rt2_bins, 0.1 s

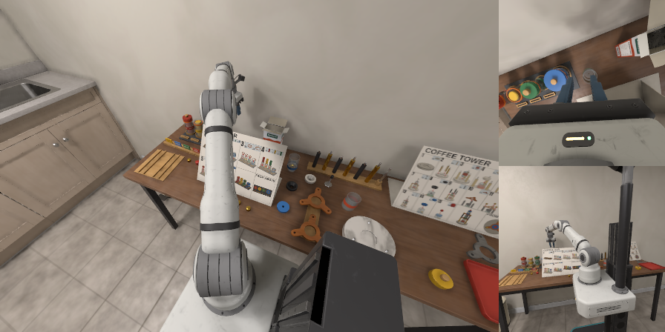R 379 -688 257, -6 -25 -97, -97 25 0, 32. Base. Head -66 47. Camera -44 77 757, 28 -62 -73, -91 -41 0

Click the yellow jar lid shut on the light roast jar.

0 128 128 128 128 128 128 181 107 128 128 128 128
